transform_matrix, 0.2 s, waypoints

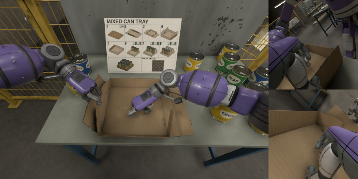R 407 -17 854, -5 15 -99, -37 92 16, 29, tips 16 16 107, 16 77 107, 6 44 74, -10 40 66. L 403 165 954, -15 -27 -95, 48 82 -31, 30, tips 16 -15 107, 16 -77 108, 6 -43 75, -10 -40 66. Base. Head 1 50. Camera 144 1 1351, 64 1 -77, 1 -100 0
right matrix: -0.928 -0.368 -0.049 0.407 -0.371 0.916 0.150 -0.017 -0.010 0.157 -0.988 0.854; gripper: 0.029; thumb: 0.016 0.016 0.107; index: 0.016 0.077 0.107; middle: 0.006 0.044 0.074; ring: -0.010 0.040 0.066
left matrix: -0.863 0.481 -0.152 0.403 0.505 0.821 -0.267 0.165 -0.004 -0.307 -0.952 0.954; gripper: 0.030; thumb: 0.016 -0.015 0.107; index: 0.016 -0.077 0.108; middle: 0.006 -0.043 0.075; ring: -0.010 -0.040 0.066
base: 0.000 0.000 0.000
head: 0.012 0.873

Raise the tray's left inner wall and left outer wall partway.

right matrix: -0.928 -0.366 -0.066 0.406 -0.372 0.914 0.163 -0.018 0.000 0.176 -0.984 0.844; gripper: 0.032; thumb: 0.017 0.014 0.107; index: 0.016 0.078 0.107
left matrix: -0.863 0.482 -0.154 0.406 0.506 0.821 -0.264 0.188 -0.001 -0.306 -0.952 0.975; gripper: 0.029; thumb: 0.016 -0.016 0.106; middle: 0.006 -0.044 0.074
